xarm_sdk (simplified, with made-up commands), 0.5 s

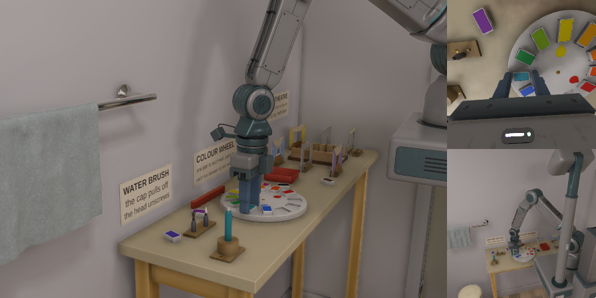R 433 295 29, 1 0 -100, -1 -100 0, 40. Base. Camera 32 1188 402, 45 -86 -25, -88 -47 1
arm.set_servo_cartesian([433.2, 295.1, 29.1, -179.8, -0.4, -0.7])
arm.set_gripper_position(309)
base.move(0.0, 0.0, 0.0)

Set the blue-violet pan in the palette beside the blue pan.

arm.set_servo_cartesian([433.7, 294.8, 39.2, -179.9, -0.4, -0.6])
arm.set_gripper_position(285)
